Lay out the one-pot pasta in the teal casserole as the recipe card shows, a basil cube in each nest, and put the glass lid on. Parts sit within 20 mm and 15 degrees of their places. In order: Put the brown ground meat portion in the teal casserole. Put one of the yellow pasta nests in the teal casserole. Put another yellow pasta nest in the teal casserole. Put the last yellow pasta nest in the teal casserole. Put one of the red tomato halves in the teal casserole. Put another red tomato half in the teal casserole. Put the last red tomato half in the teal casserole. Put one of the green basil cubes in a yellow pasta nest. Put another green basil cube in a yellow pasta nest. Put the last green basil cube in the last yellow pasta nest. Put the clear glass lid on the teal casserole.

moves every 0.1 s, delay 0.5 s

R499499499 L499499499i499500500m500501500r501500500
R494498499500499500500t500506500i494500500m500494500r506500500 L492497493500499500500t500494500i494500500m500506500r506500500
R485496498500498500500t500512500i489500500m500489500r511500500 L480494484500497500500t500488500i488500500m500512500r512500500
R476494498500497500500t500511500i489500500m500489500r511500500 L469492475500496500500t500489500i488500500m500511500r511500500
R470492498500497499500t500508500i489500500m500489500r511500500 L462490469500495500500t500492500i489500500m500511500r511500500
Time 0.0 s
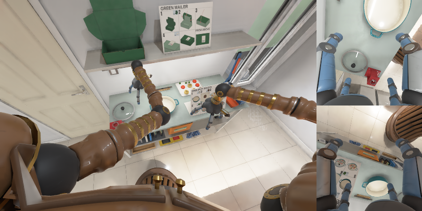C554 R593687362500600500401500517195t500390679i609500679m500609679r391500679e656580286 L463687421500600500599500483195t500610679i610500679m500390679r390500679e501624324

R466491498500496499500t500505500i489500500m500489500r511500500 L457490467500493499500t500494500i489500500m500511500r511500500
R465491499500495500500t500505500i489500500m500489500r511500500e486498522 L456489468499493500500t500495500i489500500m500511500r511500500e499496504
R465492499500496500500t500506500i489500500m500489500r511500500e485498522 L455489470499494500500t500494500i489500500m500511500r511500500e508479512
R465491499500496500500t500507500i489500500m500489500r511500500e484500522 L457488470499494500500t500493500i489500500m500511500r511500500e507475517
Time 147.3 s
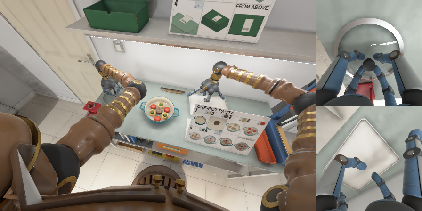C554 R595675397500600500515500599027t500476663i637500665m500523663r357500660e643581306 L398690426500600500593500536040t500530679i530500679m500470679r470500679e470606352

Lt500491495i486500493m500514493r513500493
Lt500486493i478500489m500522489r519500489
Lt500486492i478500488m500522488r521500488
L500496499i480500489
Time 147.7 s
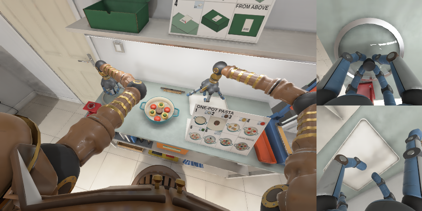C554 R595675397500600500515500599027t500476663i637500665m500523663r357500660e643581306 L398690426500600500593500536031t500525679i525500680m500475680r475500680e470606352

L500489499t500487493
L499480499r519500489
L499472498
L500471498
L500478499
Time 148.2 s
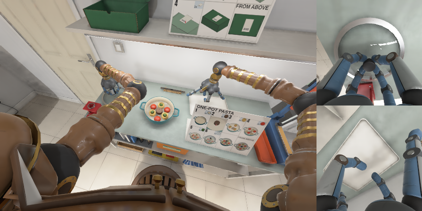C554 R596675397500600500515500599027t500476663i637500665m500523663r357500660e643580306 L398690426500600500593500536026t500523678i523500678m500477678r477500678e471606352

hold
hold
hold
L512493494
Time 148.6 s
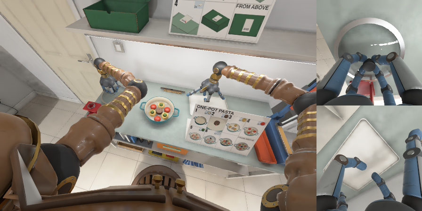C554 R596675397500600500515500599027t500476663i637500665m500523663r357500660e643580305 L398685426500600500593500536026t500523678i523500678m500477678r478500678e472604352

L526486487e525497493
L537482483e536496488
L542480480e539497484
L545481479e540497481
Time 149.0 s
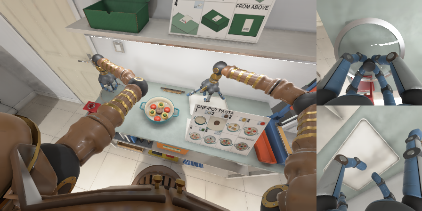C554 R595675397500600500515500599027t500476663i637500665m500523663r357500660e643580306 L398679426500600500593500536026t500523678i523500678m500477678r478500678e473602353

L545482479e539496480
L545485479e537498478
L546487479e536498476
L546489479e535497474
